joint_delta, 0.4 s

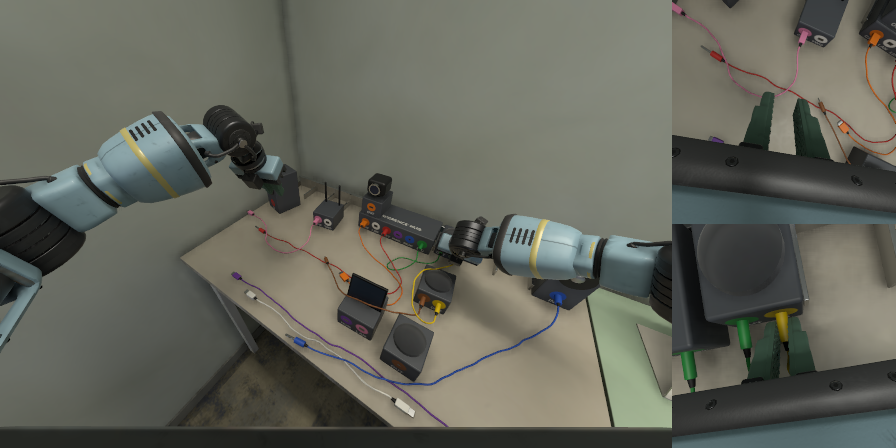R joints 93 44 -112 82 -131 58 92, 599 -383 46, 47 -32 -82, -55 -83 1, 10. L joints 100 32 -79 80 -107 75 32, 632 165 273, 46 -14 -88, -30 -95 0, 21. Torso joints 507. Base. Head 0 40. Camera 113 0 591, 76 0 -64, 0 -100 0

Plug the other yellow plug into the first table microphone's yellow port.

R499501501502502498502511 L501500500500500500500500 B500500500
